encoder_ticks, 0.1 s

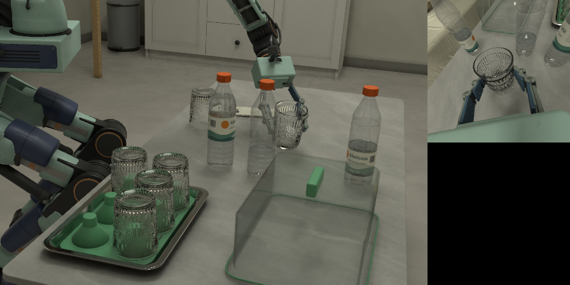R joints 9 68 25 80 -87 69 -41, 644 -136 528, 18 -73 -66, -97 -23 0, 73. Torso joints 83. Base. Camera 384 -1471 1005, 6 93 -37, 100 -5 4
2152,2821,2330,2961,1054,2828,1582,73,83,0,0,2048

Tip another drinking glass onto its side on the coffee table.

2251,2782,2413,2979,1150,2755,1470,64,82,0,0,2048
